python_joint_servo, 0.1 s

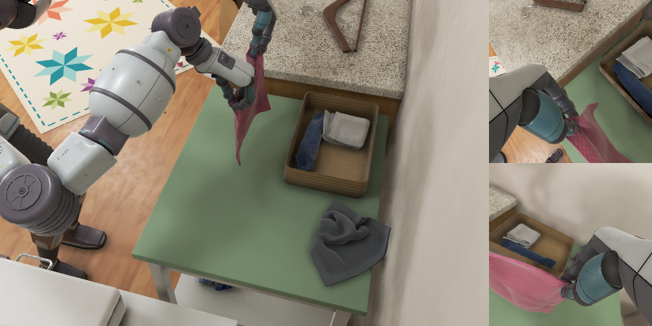R joints 110 31 -67 106 54 -91 72, 775 7 282, 0 14 -99, 100 -5 0, 0, tips 22 44 154, 32 63 155, 6 59 153. L joints 139 44 -104 91 99 -94 125, 779 212 281, -9 -49 -87, -15 -85 50, 0, tips 19 -48 153, 29 -68 155, 5 -67 154. Torso joints 407. Camera 1004 -855 1079, -16 63 -76, 97 23 -1
right.servo_j([1.927, 0.541, -1.174, 1.851, 0.938, -1.589, 1.262])
right.gripper.move(0.000)
right.move_thumb(0.022, 0.044, 0.154)
right.move_index(0.032, 0.063, 0.155)
right.move_middle(0.006, 0.059, 0.153)
left.servo_j([2.434, 0.765, -1.818, 1.594, 1.724, -1.640, 2.189])
left.gripper.move(0.000)
left.move_thumb(0.019, -0.048, 0.153)
left.move_index(0.029, -0.068, 0.155)
left.move_middle(0.005, -0.067, 0.154)
torso.move(0.407)

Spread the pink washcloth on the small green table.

right.servo_j([1.925, 0.522, -1.177, 1.785, 0.931, -1.560, 1.226])
right.move_thumb(0.024, 0.071, 0.145)
right.move_index(0.029, 0.046, 0.149)
right.move_middle(0.006, 0.055, 0.151)
left.servo_j([2.423, 0.725, -1.829, 1.516, 1.721, -1.625, 2.150])
left.move_thumb(0.024, -0.068, 0.146)
left.move_index(0.030, -0.055, 0.150)
left.move_middle(0.006, -0.061, 0.151)
